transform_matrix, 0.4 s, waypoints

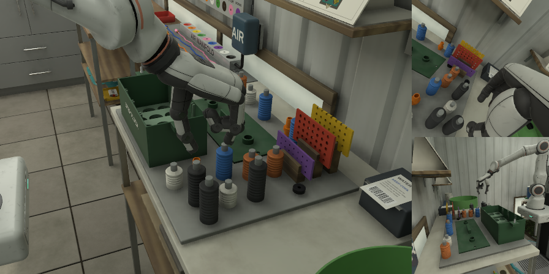R 553 -168 215, 6 0 -100, 100 -4 6, 31, tips 22 29 177, 22 101 178, 9 62 105, -14 57 94, -30 55 85. Base. Camera 321 -763 612, 30 80 -52, 94 -35 0
matrix: 0.040 0.998 0.057 0.553 0.999 -0.039 -0.004 -0.168 -0.002 0.057 -0.998 0.215; gripper: 0.031; thumb: 0.022 0.029 0.177; index: 0.022 0.101 0.178; middle: 0.009 0.062 0.105; ring: -0.014 0.057 0.094; little: -0.030 0.055 0.085
base: 0.000 0.000 0.000

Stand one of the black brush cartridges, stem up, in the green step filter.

matrix: 0.038 0.998 0.057 0.553 0.999 -0.038 -0.002 -0.168 0.000 0.057 -0.998 0.203; gripper: 0.020; thumb: 0.022 0.042 0.174; index: 0.023 0.089 0.176; middle: 0.009 0.062 0.104; little: -0.030 0.056 0.083
